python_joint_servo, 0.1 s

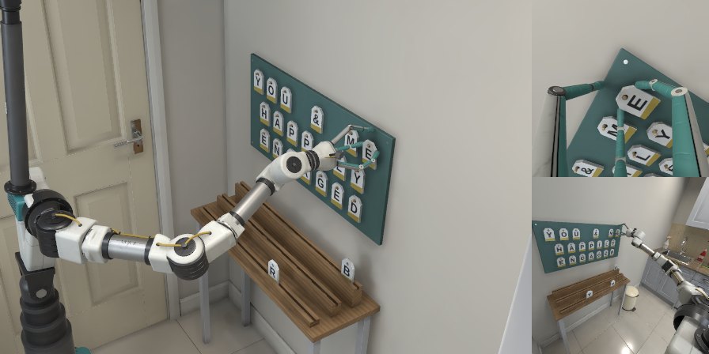R joints 96 51 -69 73 39 -27 -140, 946 -437 579, 100 4 -1, -1 0 -100, 63, tips 0 -39 199, 32 20 199, -32 19 200. Torso joints 258. Base. Camera -220 -1792 1536, 44 73 -52, 86 -51 1
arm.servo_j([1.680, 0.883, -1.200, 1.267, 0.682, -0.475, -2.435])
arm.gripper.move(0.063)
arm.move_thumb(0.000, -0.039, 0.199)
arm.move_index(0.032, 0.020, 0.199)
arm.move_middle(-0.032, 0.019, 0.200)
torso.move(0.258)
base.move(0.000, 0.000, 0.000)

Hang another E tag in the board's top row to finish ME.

arm.servo_j([1.687, 0.863, -1.208, 1.231, 0.691, -0.463, -2.449])
arm.gripper.move(0.048)
arm.move_thumb(0.000, -0.039, 0.200)
arm.move_index(0.021, 0.019, 0.198)
arm.move_middle(-0.022, 0.018, 0.198)
